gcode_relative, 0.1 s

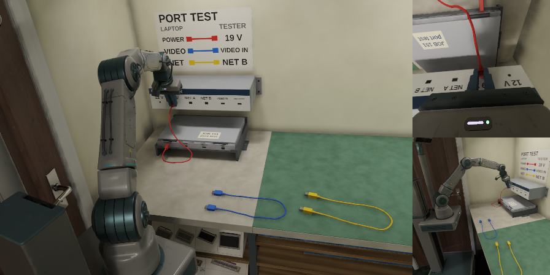R 708 273 213, 37 10 -92, -23 97 1, 11. Camera -371 -529 781, 74 45 -49, 47 -88 -9

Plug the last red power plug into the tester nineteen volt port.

G91 G1 X2.9 Y1.1 Z-0.2 A0.1 B-0.7 C0.0 S0.0
